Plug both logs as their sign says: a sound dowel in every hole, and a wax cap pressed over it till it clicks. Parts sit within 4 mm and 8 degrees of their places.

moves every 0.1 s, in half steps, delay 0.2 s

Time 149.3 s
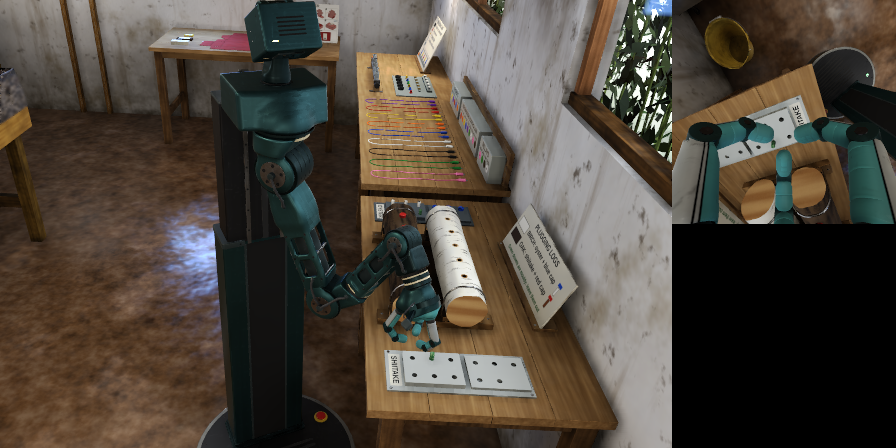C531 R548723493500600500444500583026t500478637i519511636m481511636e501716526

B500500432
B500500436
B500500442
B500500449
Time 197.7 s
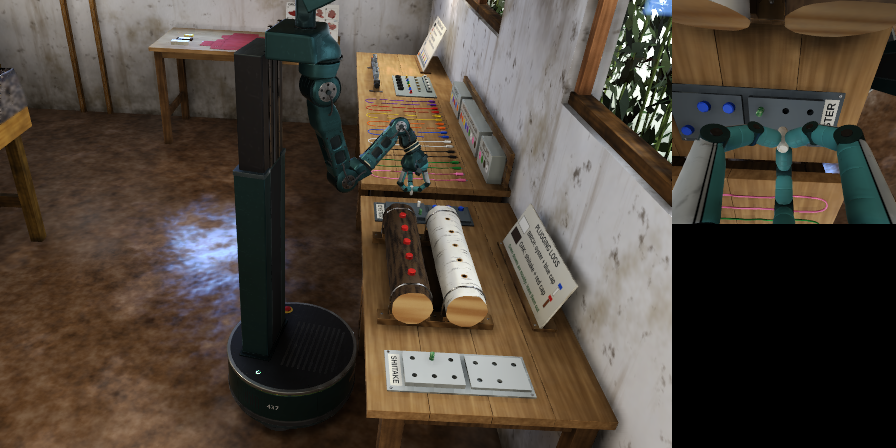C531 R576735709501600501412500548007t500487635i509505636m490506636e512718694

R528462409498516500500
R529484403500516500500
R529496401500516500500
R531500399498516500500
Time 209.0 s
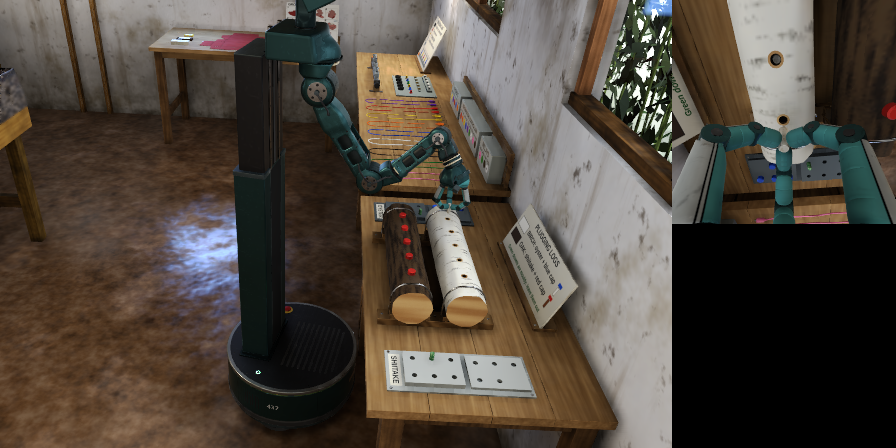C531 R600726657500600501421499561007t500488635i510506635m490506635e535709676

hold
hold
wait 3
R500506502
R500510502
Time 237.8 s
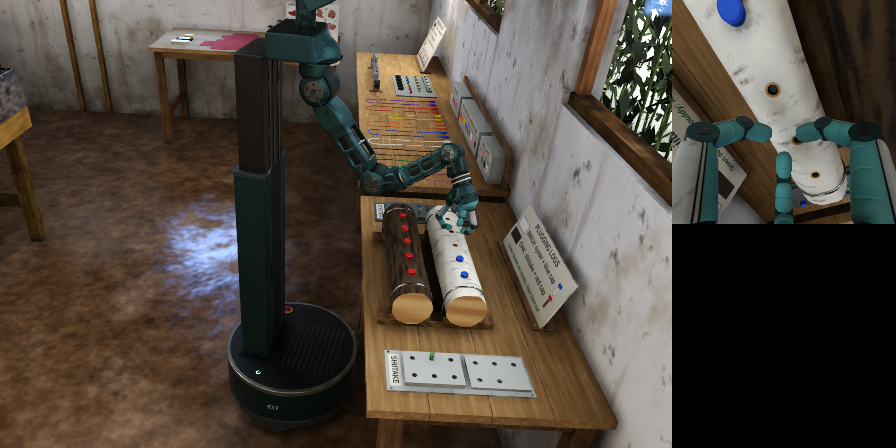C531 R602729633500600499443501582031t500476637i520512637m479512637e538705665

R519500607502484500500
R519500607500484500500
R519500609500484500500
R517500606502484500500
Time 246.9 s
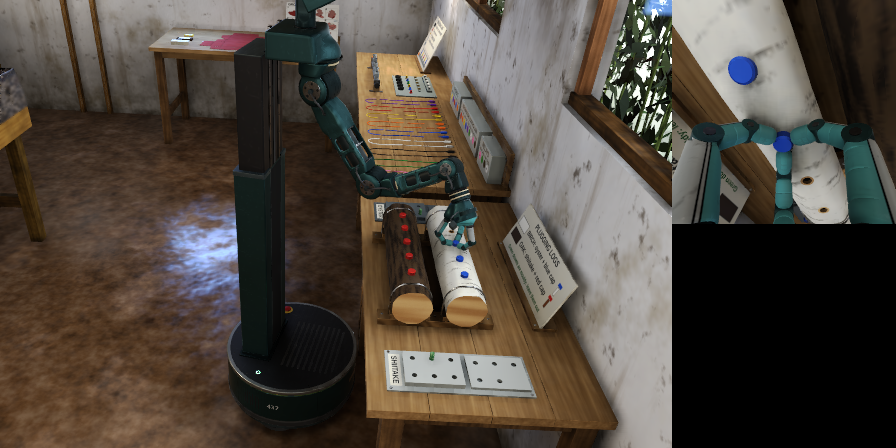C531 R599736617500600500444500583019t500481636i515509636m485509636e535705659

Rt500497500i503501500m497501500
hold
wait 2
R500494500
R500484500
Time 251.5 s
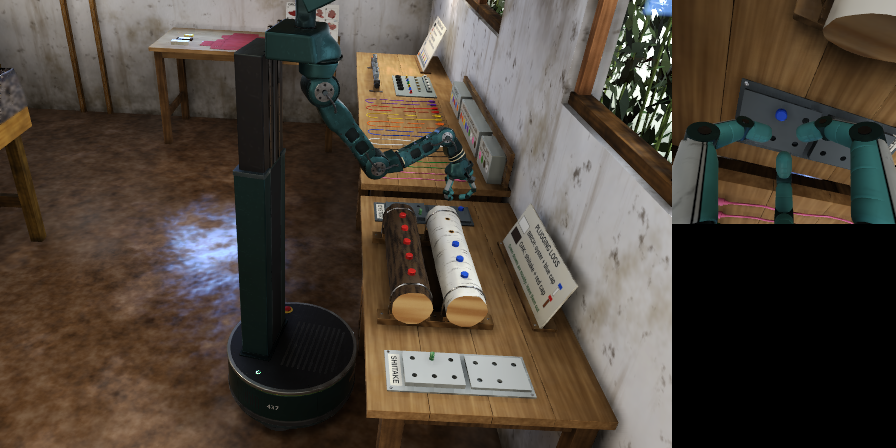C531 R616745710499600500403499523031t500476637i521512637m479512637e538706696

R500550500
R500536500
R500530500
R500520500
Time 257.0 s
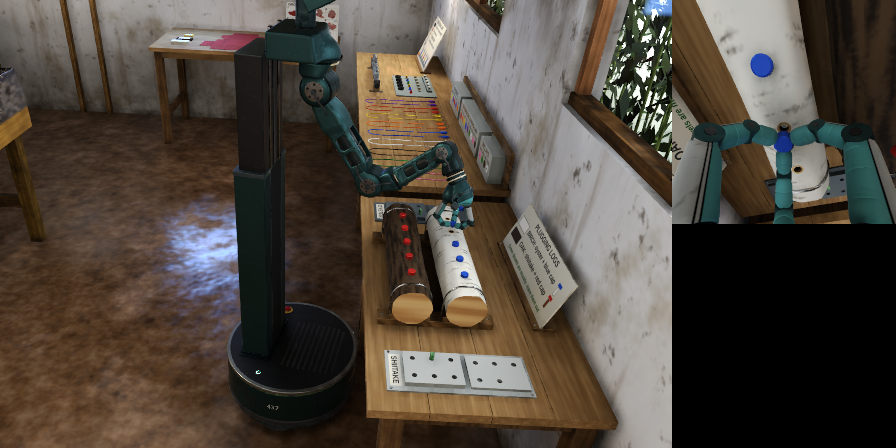C531 R599730637500600500433500574017t500483635i515508635m486508635e535708668

R498520500
R498518500
R500514500
R502512500
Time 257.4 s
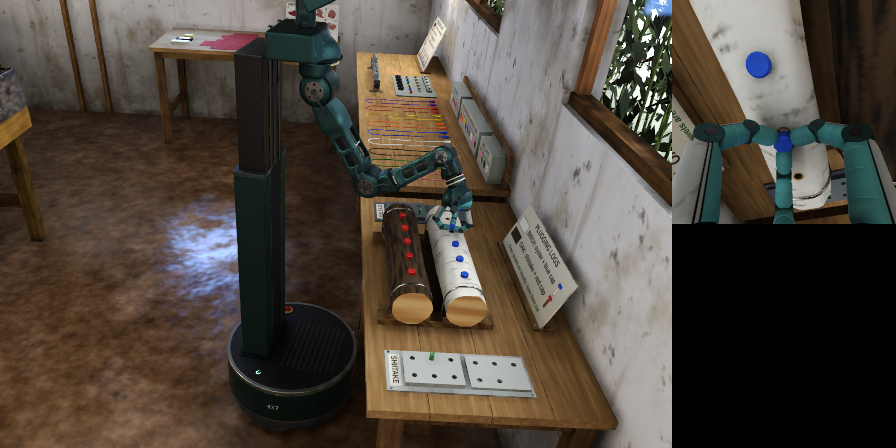C531 R599734637500600500432500574017t500483635i515508635m486508635e533709668

R500508500
R500504500
hold
hold
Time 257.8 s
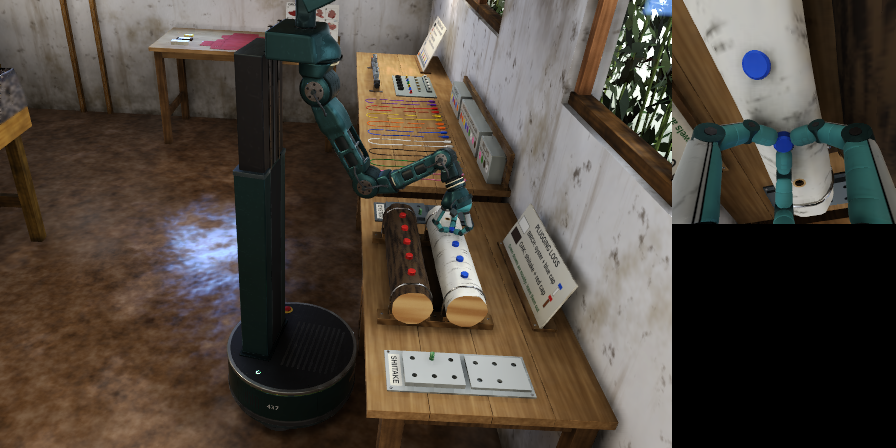C531 R599736637500600500432500574017t500483635i515508635m486508635e533709669

Rt500503499i496497498m504497498
Rt500501500i499500500m501500500
Rt500499500i501500500m499500500
Rt500498500i501501500m499501500
Rt500497500i502501500m498501500
Rt500497500i502501500m498501500
Ri502501500m498501500
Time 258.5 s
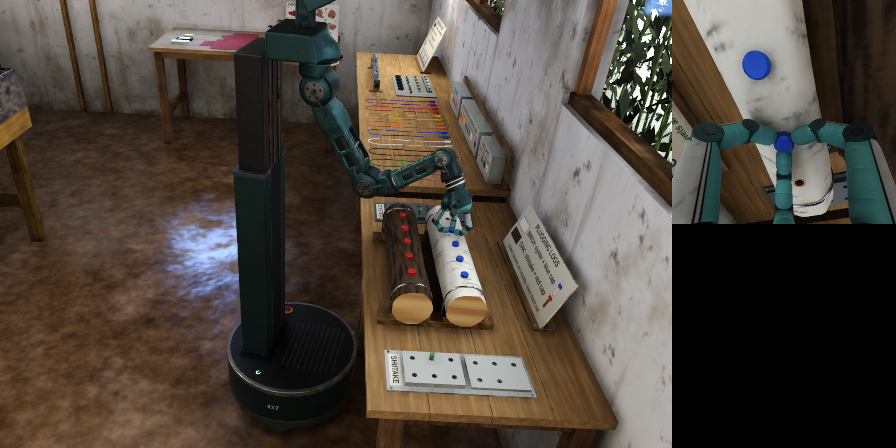C531 R599736637500600500433500574020t500482635i516509635m484509635e532709668

Rm498501500
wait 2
R500494500
R500484500
R500476496i501500500
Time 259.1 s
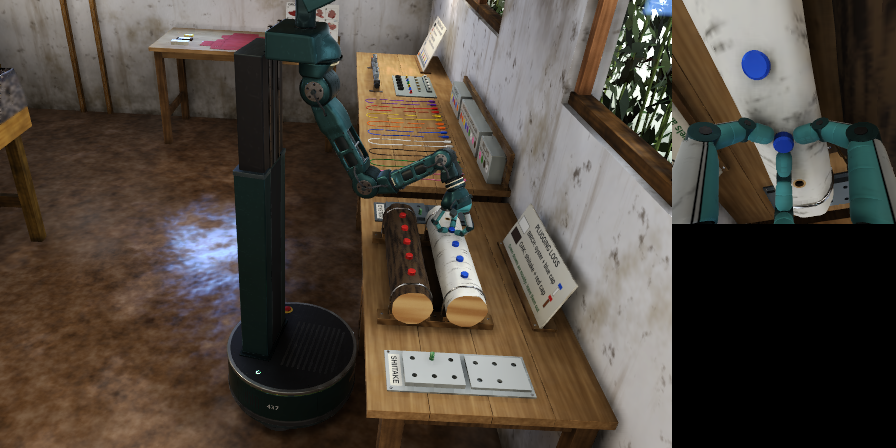C531 R599736637500600500432500574025t500479635i518510636m482510635e532709669

R496476490t500499501m499501501
R494482482i501501501
R493494476
R493506478
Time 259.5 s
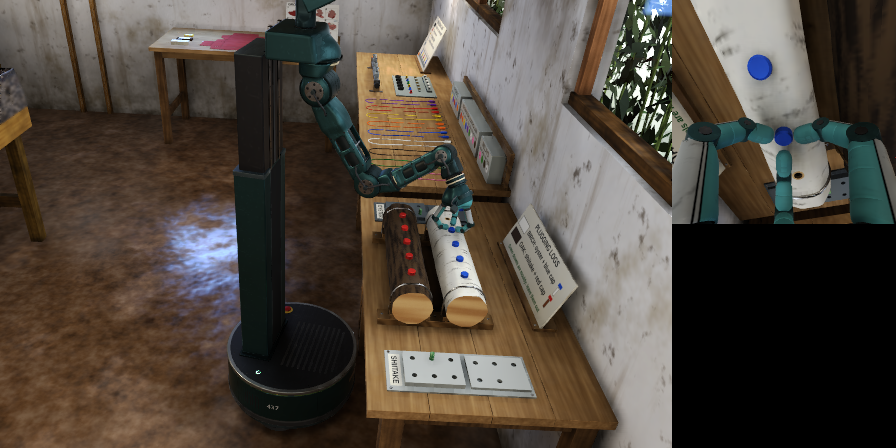C531 R599732636500600500433500574026t500478636i518511636m482511635e534708668

R494516488
R498528496
R500540500
R498542500m498501503
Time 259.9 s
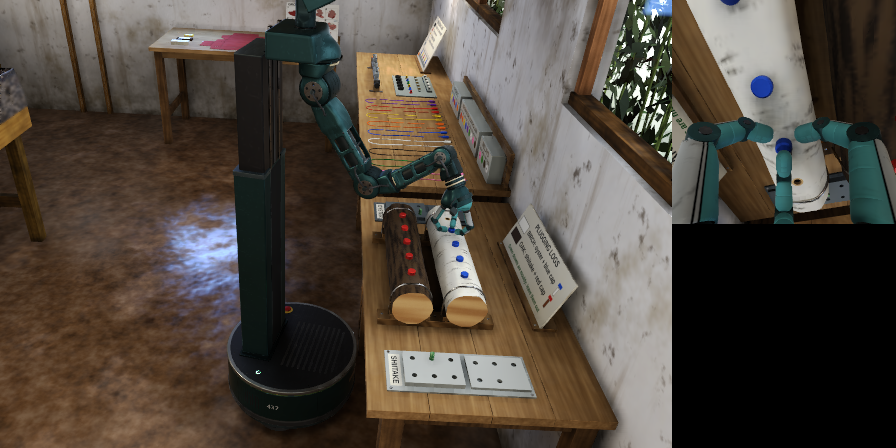C531 R598732632500600500432500574028t500478636i519511636m481511636e533708666

R496536498m496502507
Rm494503510
R496530494m493504512
Rm491505514
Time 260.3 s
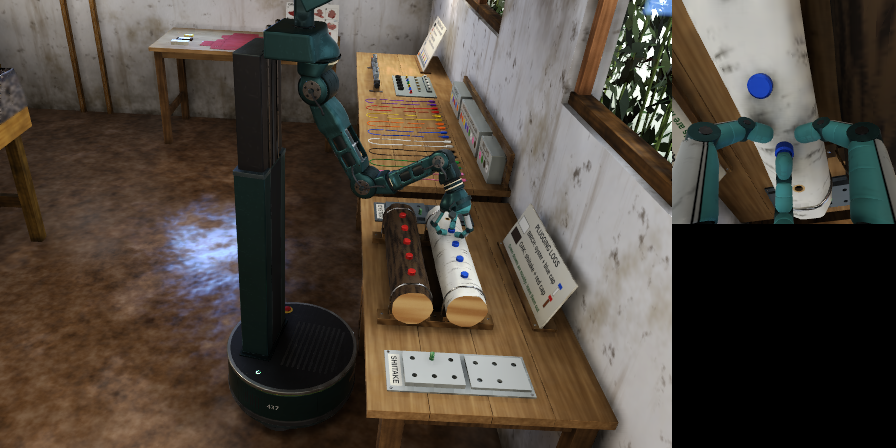C531 R598735633502600500432501574025t500478636i519511636m485509628e532709666

R496520494t500498500i502501500m489506515
R496502494m488507516
R498488502m487507515
R504480514498498504500m488507512
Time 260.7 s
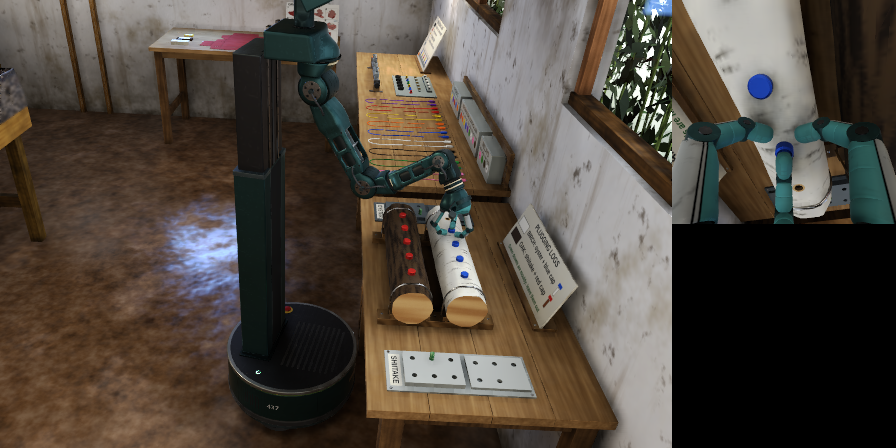C531 R598734633502600501432501574026t500477636i519511636m484509631e532709666

R513478540498492502500m489507508
R522482571498484500500m492505503
R530488589500478500500m503498495
R534496595500476500500m508496492
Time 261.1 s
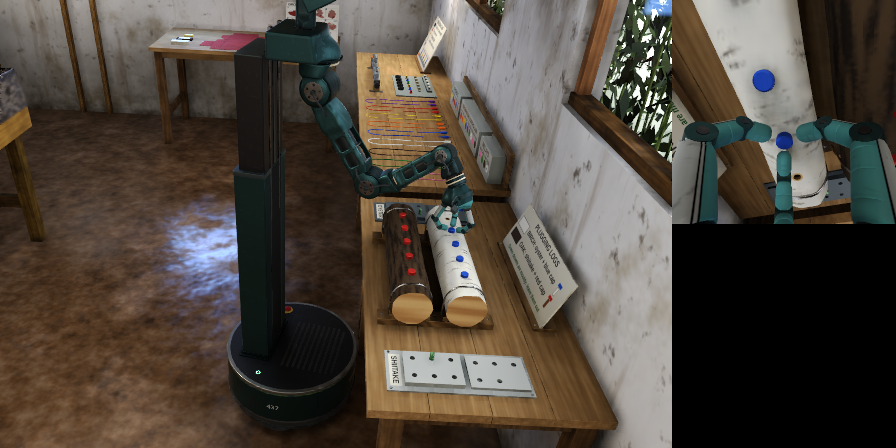C531 R599730635500600500431500572037t500476636i521512636m473516645e534708667

R536498597500476500500m508495493
R535500599500476500500m505497496
R535500599502476500500m502499498
R535500601502478500500
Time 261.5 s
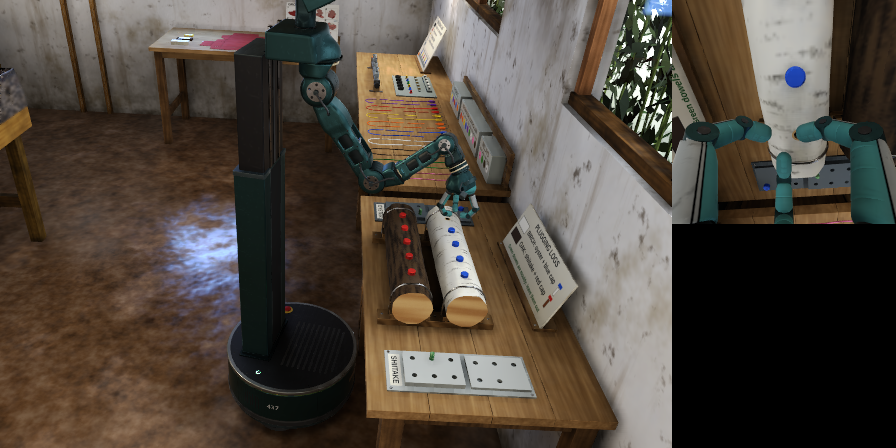C531 R606729655500600500420500559033t500476636i521512636m477513639e537708675

R535500601500478500500
R535500601500478500500
R535500599502478498500
R535500599502478498500
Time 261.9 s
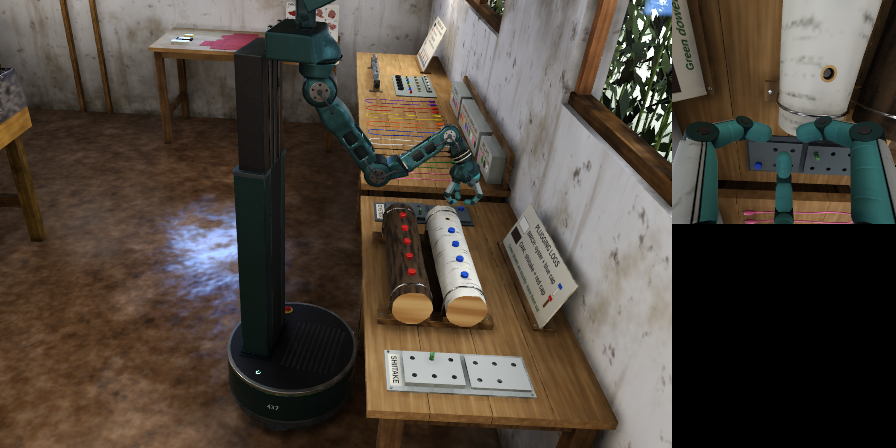C531 R613729677500600500411500545032t500476636i521512636m479512637e541705684

R533504599500480500500
R535508599500482500500
R535518599502482498500
R534528595502482498500
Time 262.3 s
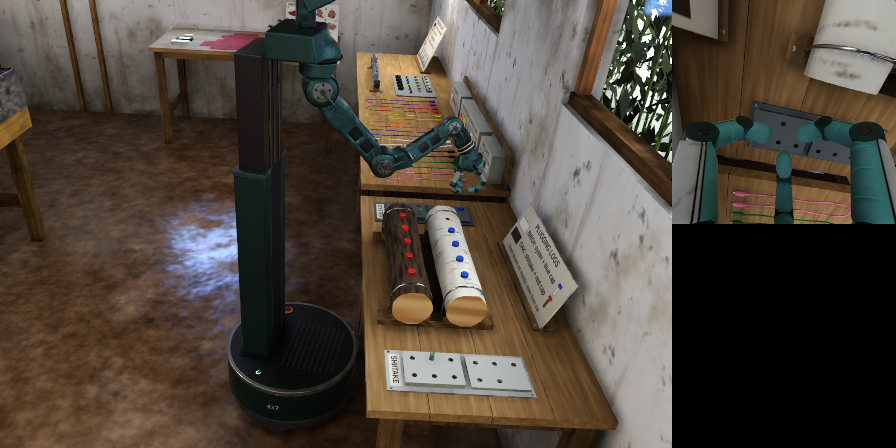C531 R620729699500600499405500530032t500476636i521512636m479512637e546701693

R530542585502486500500
R524556571500488500500
R517560548500492498500
R507552524
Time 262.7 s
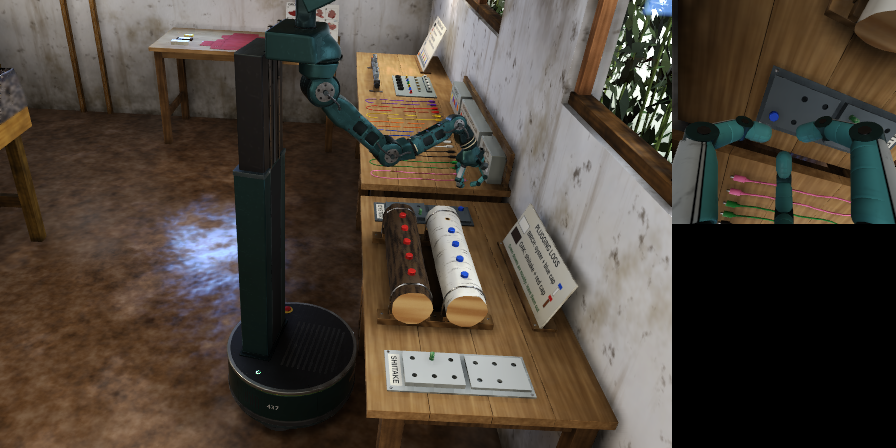C531 R627735719499600500402499518032t500476636i521512636m479512637e550695702

R504534506502500498500
hold
hold
R500500498
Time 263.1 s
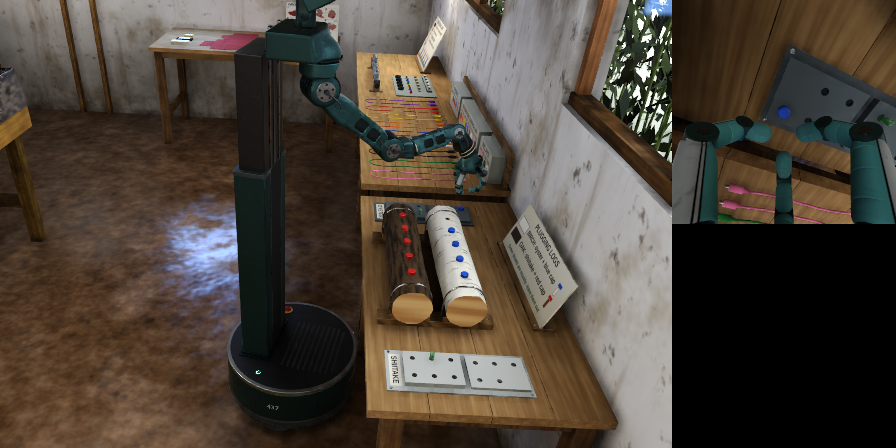C531 R629746726500600500401500514032t500476636i521512636m479512637e550693705

hold
R500506500
R500518500e500520500
R498534498e500538500
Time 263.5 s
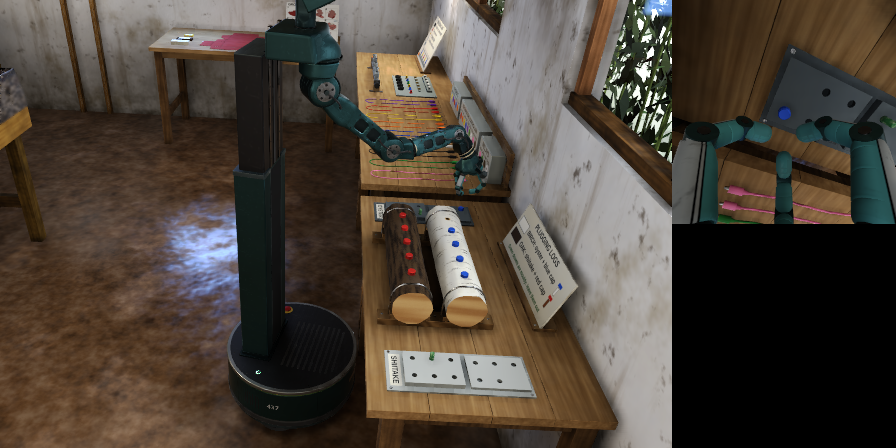C531 R629746726500600500401500514032t500476636i521512636m479512637e550693705

R498544498e500546500
R502544500e500542500
R502538500e500542500
R500522500e500528500
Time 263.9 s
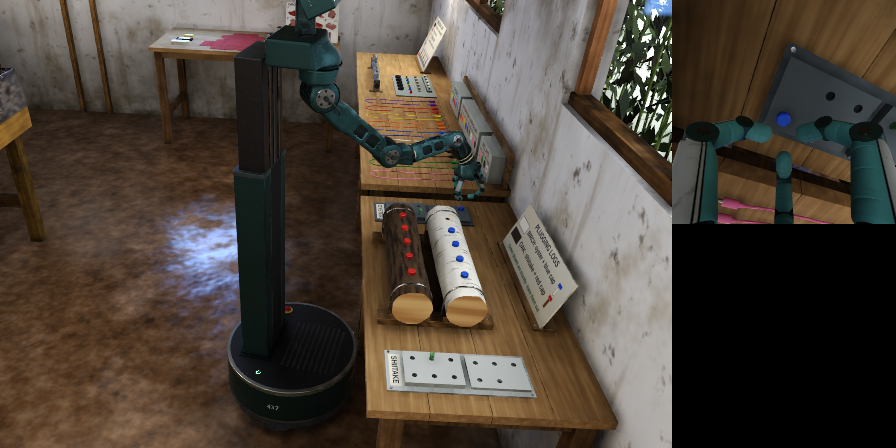C531 R629753726500600500401500514032t500476636i521512636m479512637e550699705

hold
R500500500
hold
hold
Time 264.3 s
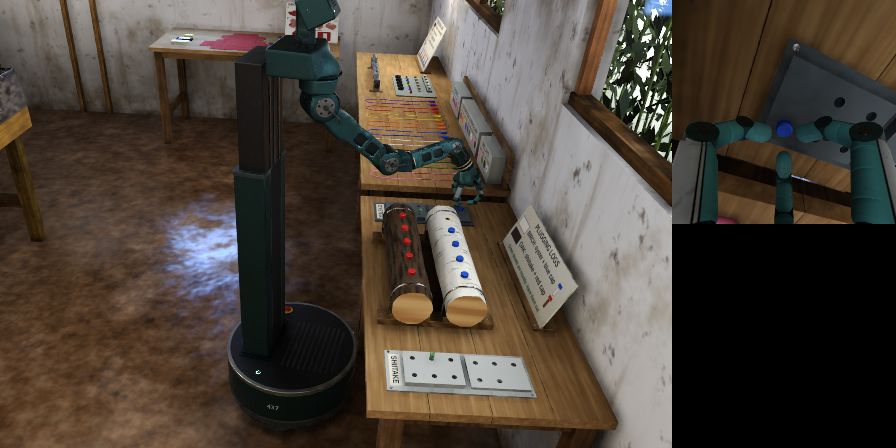C531 R629758726500600500401500514032t500476636i521512636m479512637e550705705

hold
R500510500
R498518500
R498526500
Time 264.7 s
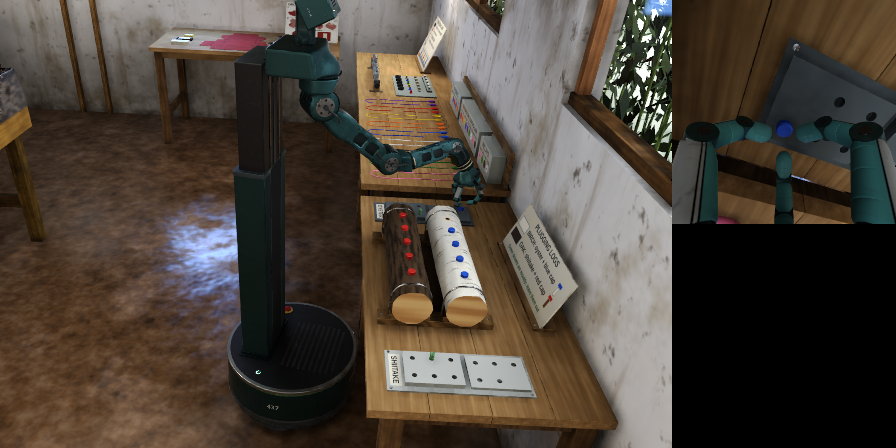C531 R629758726500600500401500514032t500476636i521512636m479512637e550705705

R500528500
R500524500
R500516500
R500510498
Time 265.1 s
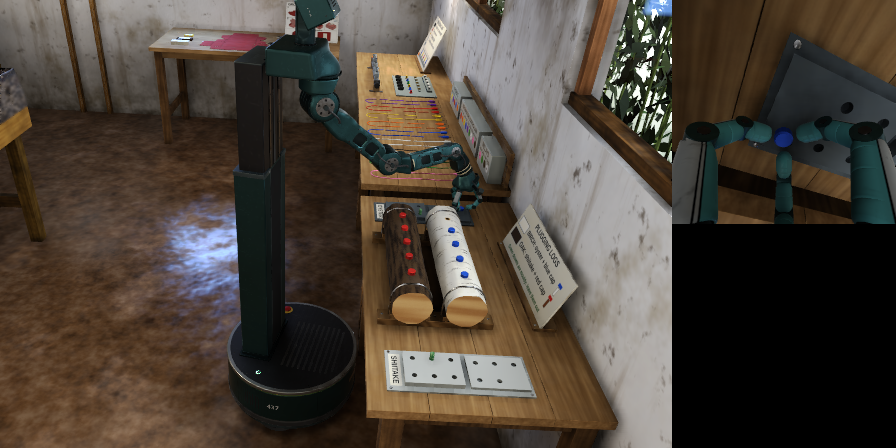C531 R629764726500600500401500514032t500476636i521512636m479512637e550705705

hold
hold
Rt500502500i498499500m502499500
Rt500504500i496498500m504498500
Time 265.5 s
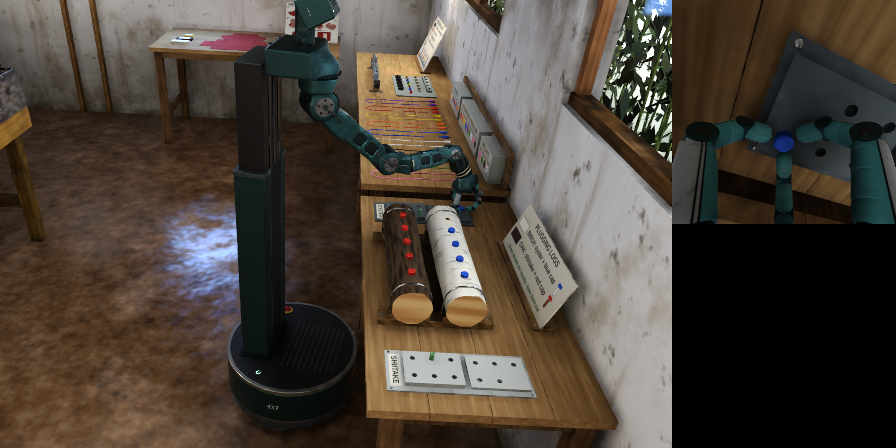C531 R629765726500600500401500514031t500476636i521512636m479512636e550705705

hold
Rt500504500i496498500m504498500
Rt500503501i496498501m504498501
Rt500503501i496498501m504498501
Rt500503500i496498500m499500500
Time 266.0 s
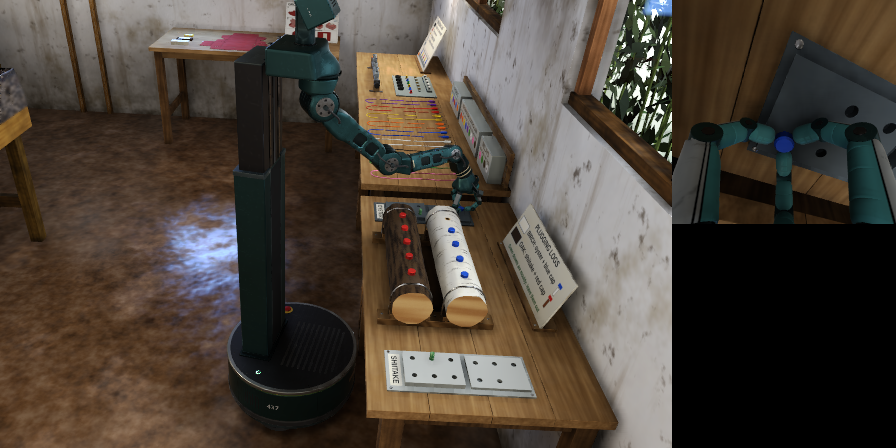C531 R629765726500600500401500514023t500480636i517510636m483510636e550705705

Rt500500499i498499498m502499498
Rt500503496i494497495m506496495
Rt500506495i491495493m511494493
R498498500
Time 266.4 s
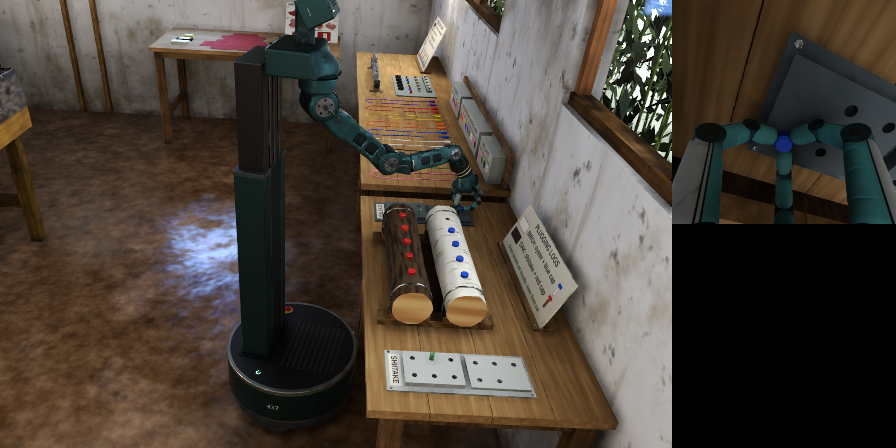C531 R629765726500600500401500514019t500482637i515508637m484509637e550705705

R498480500
R500458500
R498430496
R496410490500502500500
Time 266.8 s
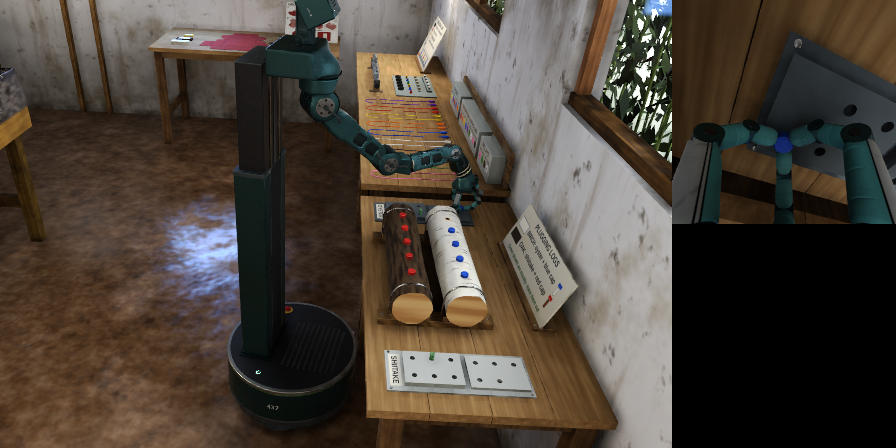C531 R629764726500600500401500514017t500483635i514508635m485509635e550706705

R491402476500504500500
R483404462500506500500
R475416443500510502500
R470428429500512502500
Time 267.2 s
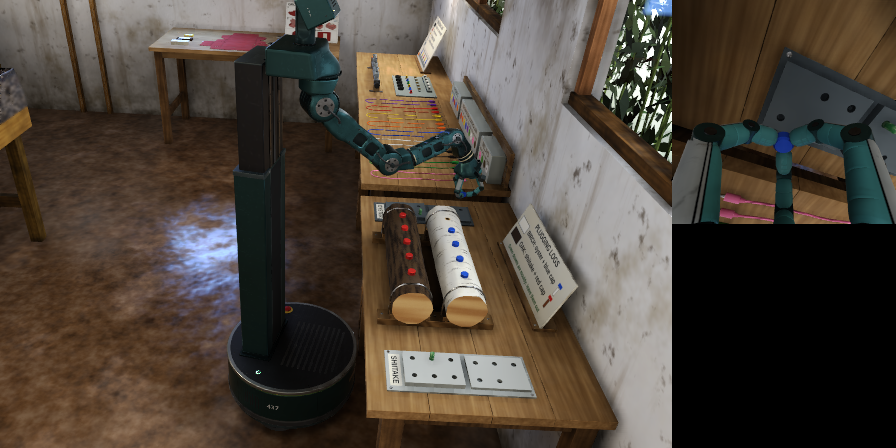C531 R628746723501600500401501516017t500483635i514508635m485509635e550705704

R464446415500514502500
R458464409498518502500
R456478405498520502500
R457488401500520502500
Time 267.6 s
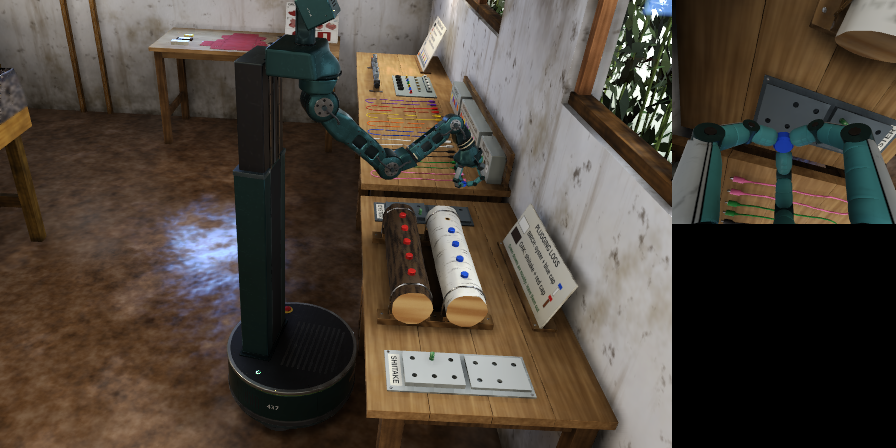C531 R622730709501600501403501524017t500483635i514508635m485509635e550707698

R459496399500522502500
R457500399500524502500
R457502401498524502500
R456502403498524502500
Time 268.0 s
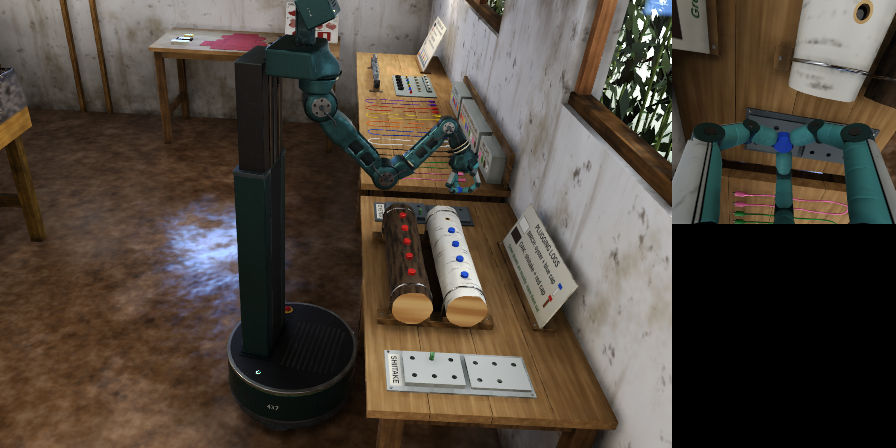C531 R613727688501600501408500538017t500483635i514508635m485509635e547712689

R458504405500524502500
R462506413500522500500
R472512435498516500500
R483516462498510500500
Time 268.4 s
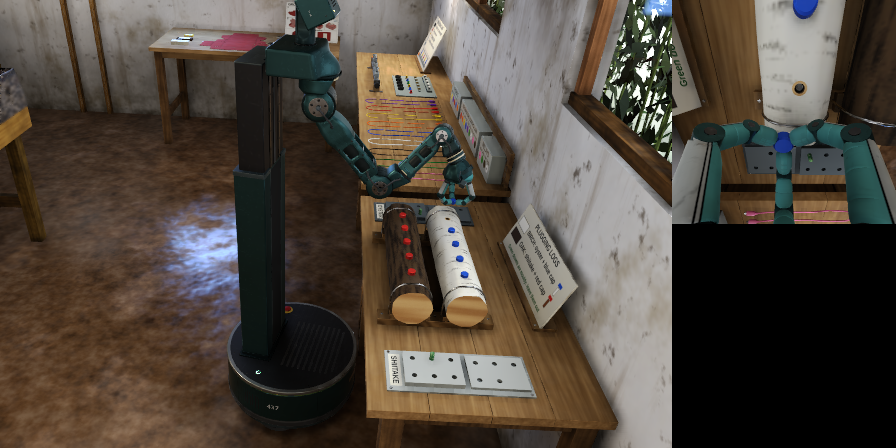C531 R604727667500600501416500554017t500483635i514508635m485509635e543716679

R492512484
R498506496
hold
R500500500
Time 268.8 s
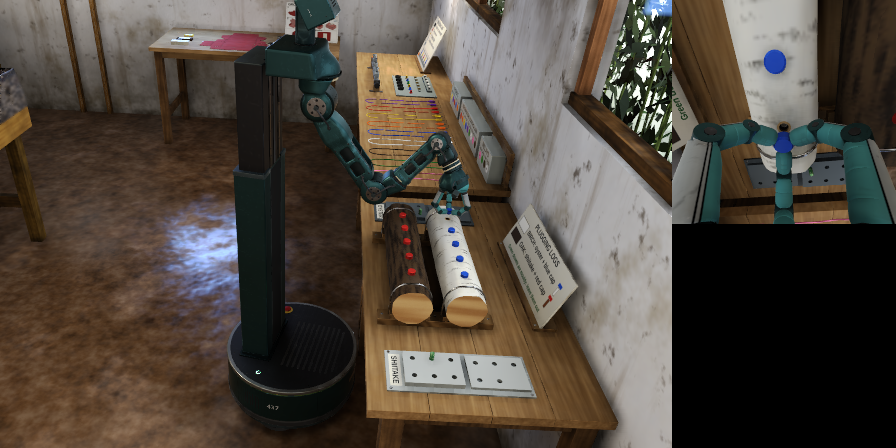C531 R600730657500600500421500561017t500483635i514508635m485509635e539718675

hold
R500500500500502500500
hold
hold
R500504500
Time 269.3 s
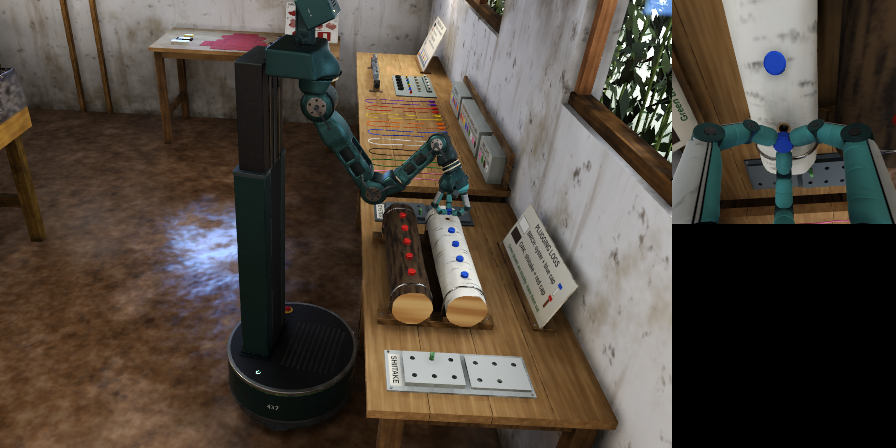C531 R600730657500600500421500562017t500483635i514508635m485509635e539718675

R500510500
R500516500
R500520502
R500518502
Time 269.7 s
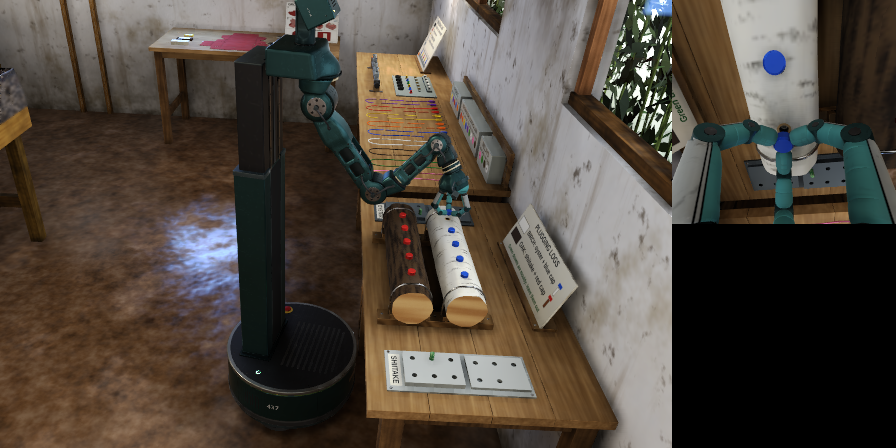C531 R600731657500600500421500562017t500483635i514508635m485509635e538719675

R500514500
R500510500
R500508500
R500504500
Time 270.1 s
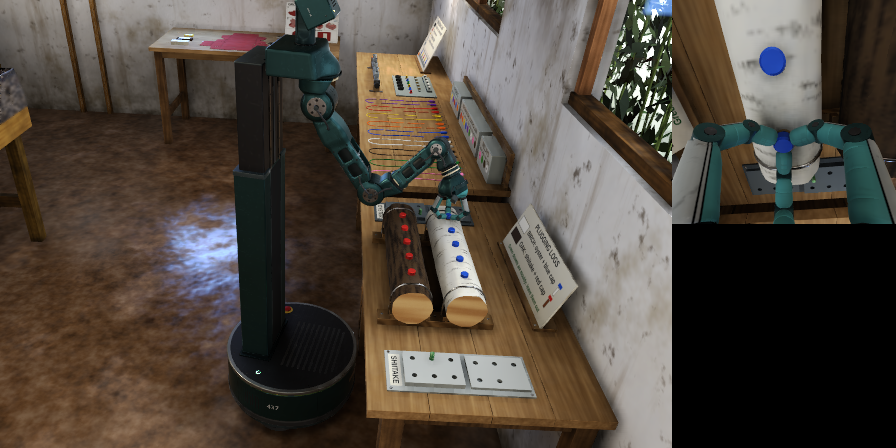C531 R600735657500600500421500562017t500483635i514508635m485509635e536720676

R500502500t500505498m509494494
hold
hold
Rt500503499i496497498m505497497
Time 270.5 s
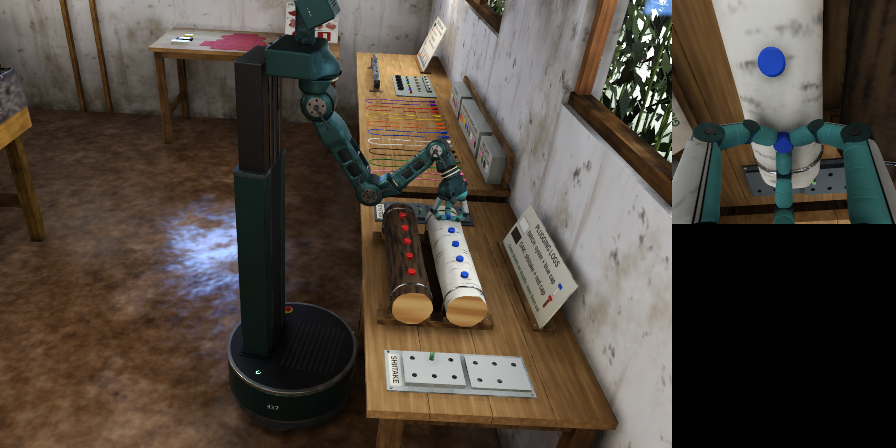C531 R600736657500600500421500562017t500483635i514508635m485509635e536720676

Rt500500499i499500500m501500500
Rt500499500i501500500m499500500
Rt500498500i501501500m499501500
Rt500498500i502501500m498501500
Rt500497500i503501500m498501500
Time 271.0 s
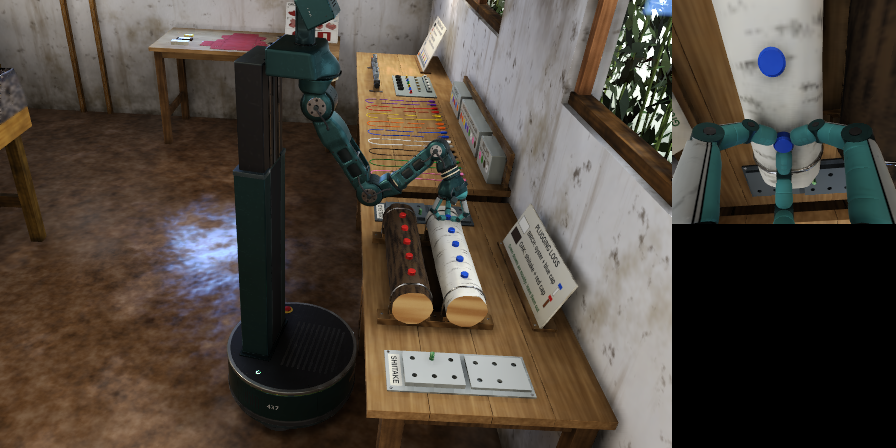C531 R600736657500600500421500562019t500482635i515509635m484509636e536720676

Rm497502500
hold
hold
hold
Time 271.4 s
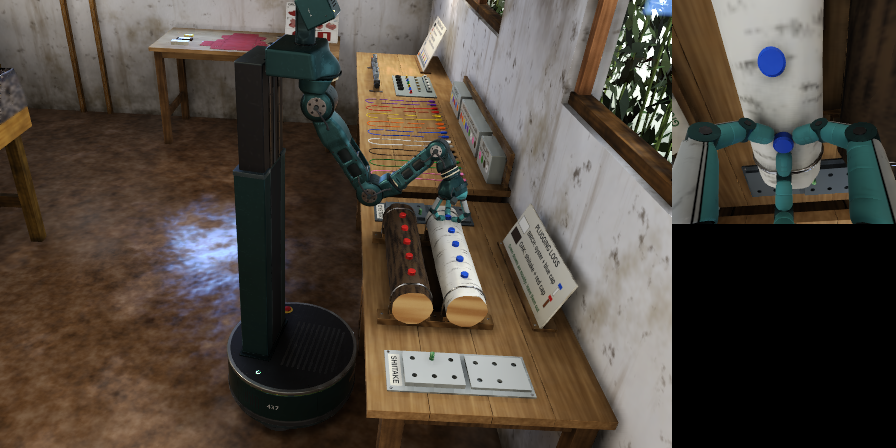C531 R600736657500600500421500562025t500479635i517510635m482510635e536720676

R500494500
R500484500
R500476496i501501500
R498476490t500499501i501501501m500500501
R496484482
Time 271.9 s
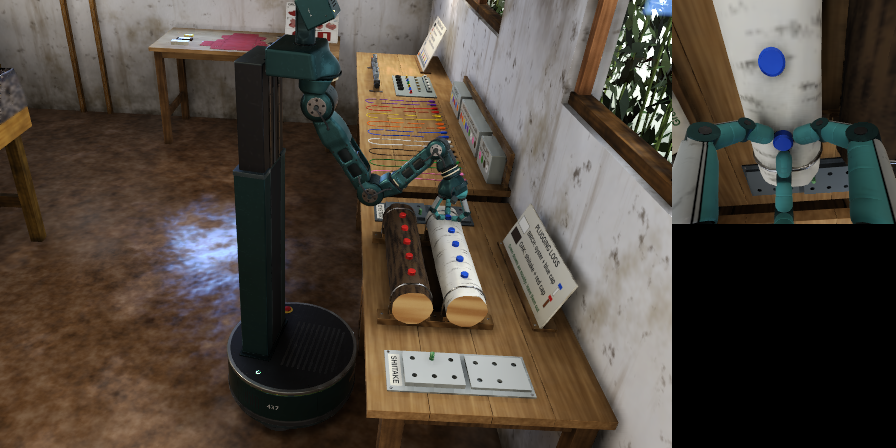C531 R600734657500600500421500562026t500479635i518510635m481511635e537720676

R497494474i501501501
R497504476
R498514486
R498528496
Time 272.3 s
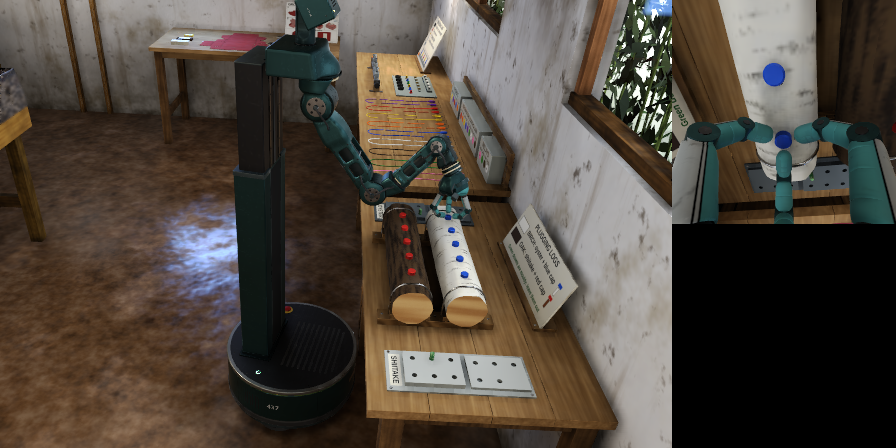C531 R599731654500600500421500562028t500478636i519511636m481511636e538719673

R498540500
R498544500500500502500m498501502
Rm497502506
Rm495503510
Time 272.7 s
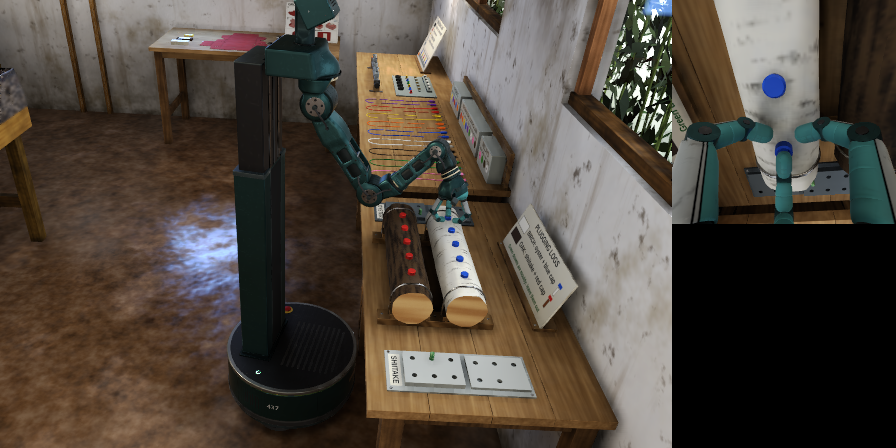C531 R599734652502600500421501562027t500478636i519511636m483510631e536720673

Rm494504513
R498530492m493504514
R498518492t500493500i506504500m485508515
R498500492t500491500i508504500m481511515
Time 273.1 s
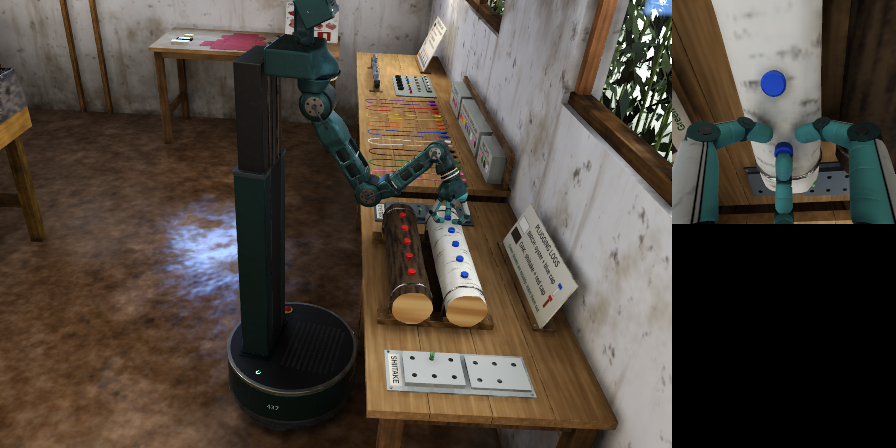C531 R599735653502600501421501561026t500478636i519511636m484510628e535720673

R500474500t500493500m479512514
R502446516498498504500m480512511
R507432542498492500500m488507504
R510440568498484500500m505497495
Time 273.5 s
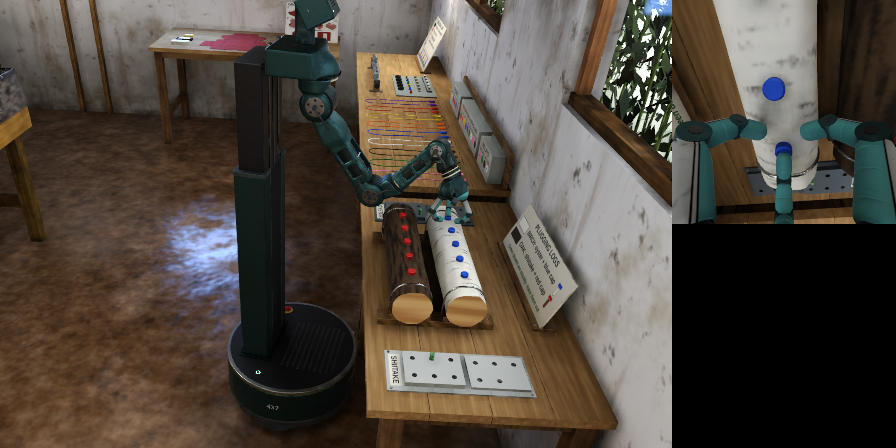C531 R599732651500600501421499562044t500470636i526515636m473516640e538719672

R512462586498480500500m510494493
R513484600500476500500m509495493
R511496608500476502500m505497496
R507500608500476502500
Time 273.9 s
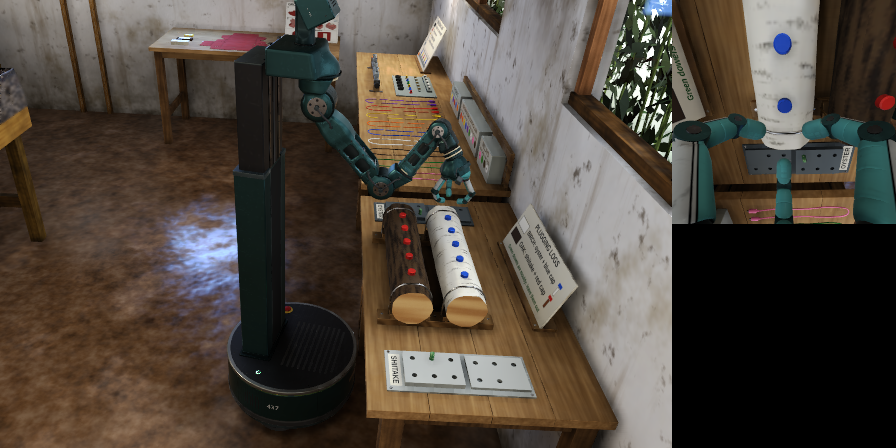C531 R601720665500600500416500554049t500469636i527516636m468518640e545714678

R501500608500476500500
R495500604502476498500
R494500588502478500500
R494500564502484500500
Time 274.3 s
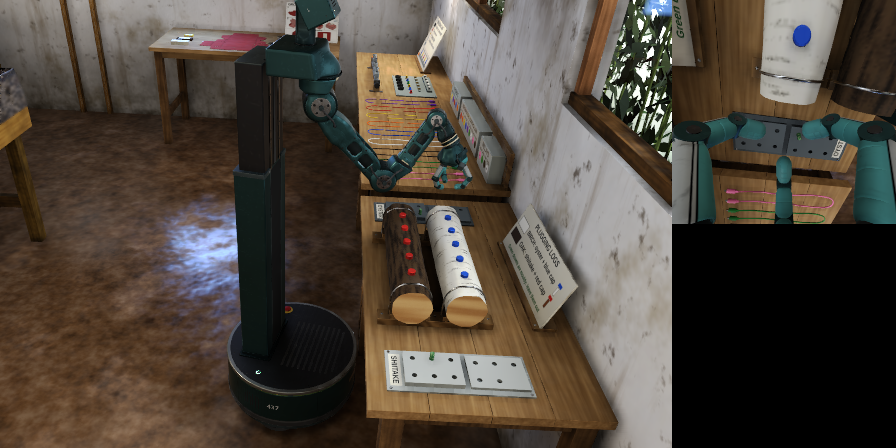C531 R602720688500600499407500537046t500469636i527516636m473516636e545714690

R497500538502492500500
hold
hold
R500500498500500500500
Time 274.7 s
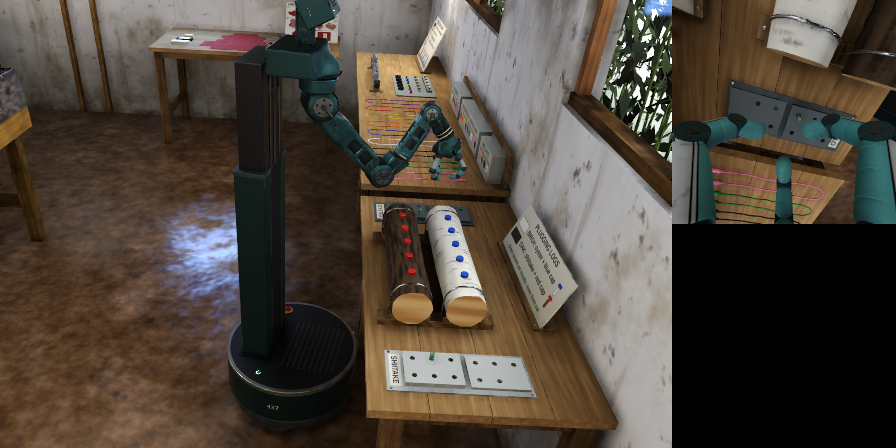C531 R601720703500600500403500526046t500469636i527516636m473516636e544713697

hold
hold
hold
hold
